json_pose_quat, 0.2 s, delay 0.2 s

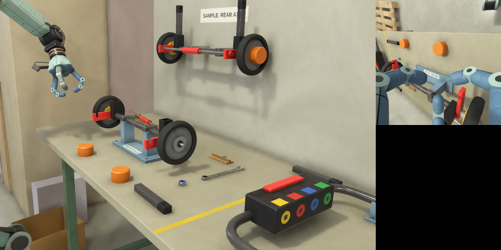R 333 -43 202, 1 -62 -79, 52 67 -53, 37, tips 0 -27 133, 23 13 133, -23 13 133. Base. Camera -67 -1328 422, 58 78 -25, 81 -59 2
{"arm": {"position": [0.333, -0.043, 0.202], "rotation": [0.092, 0.255, 0.910, -0.314], "gripper": 0.037, "thumb": [0.000, -0.027, 0.133], "index": [0.023, 0.013, 0.133], "middle": [-0.023, 0.013, 0.133]}, "base": [0.000, 0.000, 0.000]}

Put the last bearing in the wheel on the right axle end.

{"arm": {"position": [0.333, -0.044, 0.202]}, "base": [0.004, -0.014, 0.000]}
